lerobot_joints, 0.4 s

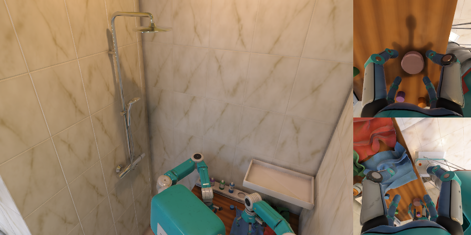R joints 141 82 -106 137 -52 78 117, 303 -232 187, 0 0 -100, -71 70 0, 81, tips 0 -47 123, 47 0 123, 0 47 123, -47 0 123. L joints 98 28 -74 134 -93 88 14, 266 31 45, 10 -4 -99, -37 -93 0, 76, tips 0 45 123, 45 0 123, 0 -44 123, -45 0 123. Torso joints 332. Base. Camera -506 -622 1357, 53 69 -49, 79 -61 0
{"right_j1.pos": 141.3, "right_j2.pos": 82.0, "right_j3.pos": -105.7, "right_j4.pos": 137.2, "right_j5.pos": -52.5, "right_j6.pos": 78.0, "right_j7.pos": 116.8, "right_grip.pos": 64, "right_thumb_x.pos": 0.0, "right_thumb_y.pos": -47.5, "right_thumb_z.pos": 123.3, "right_index_x.pos": 47.1, "right_index_y.pos": 0.0, "right_index_z.pos": 123.0, "right_middle_x.pos": 0.0, "right_middle_y.pos": 47.1, "right_middle_z.pos": 123.0, "right_ring_x.pos": -47.5, "right_ring_y.pos": 0.0, "right_ring_z.pos": 123.3, "left_j1.pos": 97.8, "left_j2.pos": 27.9, "left_j3.pos": -74.2, "left_j4.pos": 134.0, "left_j5.pos": -92.8, "left_j6.pos": 87.5, "left_j7.pos": 14.5, "left_grip.pos": 60, "left_thumb_x.pos": 0.0, "left_thumb_y.pos": 44.6, "left_thumb_z.pos": 123.2, "left_index_x.pos": 44.6, "left_index_y.pos": 0.0, "left_index_z.pos": 123.1, "left_middle_x.pos": 0.0, "left_middle_y.pos": -44.4, "left_middle_z.pos": 122.8, "left_ring_x.pos": -44.6, "left_ring_y.pos": 0.0, "left_ring_z.pos": 123.0, "t1.pos": 332.1, "forward.pos": 0.0, "left.pos": 0.0, "turn_left.pos": 0.0}

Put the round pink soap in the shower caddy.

{"right_j1.pos": 141.3, "right_j2.pos": 82.0, "right_j3.pos": -105.7, "right_j4.pos": 137.2, "right_j5.pos": -52.5, "right_j6.pos": 78.0, "right_j7.pos": 116.8, "right_grip.pos": 65, "right_thumb_x.pos": 0.0, "right_thumb_y.pos": -47.9, "right_thumb_z.pos": 123.5, "right_index_x.pos": 47.2, "right_index_y.pos": 0.0, "right_index_z.pos": 123.5, "right_middle_x.pos": 0.0, "right_middle_y.pos": 47.2, "right_middle_z.pos": 123.5, "right_ring_x.pos": -47.8, "right_ring_y.pos": 0.0, "right_ring_z.pos": 123.4, "left_j1.pos": 95.5, "left_j2.pos": 26.7, "left_j3.pos": -77.2, "left_j4.pos": 134.0, "left_j5.pos": -97.0, "left_j6.pos": 86.8, "left_j7.pos": 15.2, "left_grip.pos": 60, "left_thumb_x.pos": 0.0, "left_thumb_y.pos": 44.8, "left_thumb_z.pos": 123.2, "left_index_x.pos": 45.0, "left_index_y.pos": 0.0, "left_index_z.pos": 123.1, "left_middle_x.pos": 0.0, "left_middle_y.pos": -44.7, "left_middle_z.pos": 122.9, "left_ring_x.pos": -45.0, "left_ring_y.pos": 0.0, "left_ring_z.pos": 123.0, "t1.pos": 332.1, "forward.pos": 0.0, "left.pos": 0.0, "turn_left.pos": 0.0}
